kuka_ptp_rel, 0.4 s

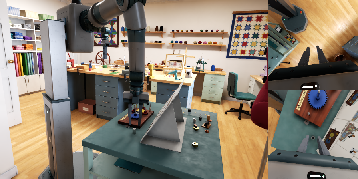R joints 48 104 -123 117 -135 23 -6, 105 -604 59, 0 1 -100, 72 -69 -1, 38. L joints 117 55 -124 134 -87 72 -118, 440 278 339, 0 0 -100, 21 98 0, 31. Torso joints 925. Base. Camera -433 -1224 442, 63 74 -24, 77 -64 4

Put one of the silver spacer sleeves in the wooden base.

R: PTP_REL {A1 0.15, A2 -0.50, A3 -0.94, A4 -0.88, A5 -0.75, A6 -0.76, A7 0.68}
